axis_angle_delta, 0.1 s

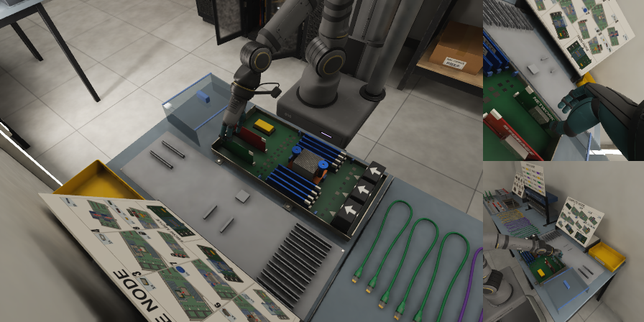R 456 -56 91, 2 -8 -100, 100 4 1, 27, tips 12 19 105, 17 59 105, 4 59 106. Base. Camera 822 309 684, -42 -40 -81, -63 77 -5

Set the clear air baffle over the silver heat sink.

position: -1.8 -5.2 1.7; rotation: 0.48 0.18 -0.86 2.5; gripper: 2.7; thumb: 0.0 0.0 0.0; index: 0.1 -0.1 0.1; middle: 0.0 0.0 0.0
base: 0.0 0.0 0.0
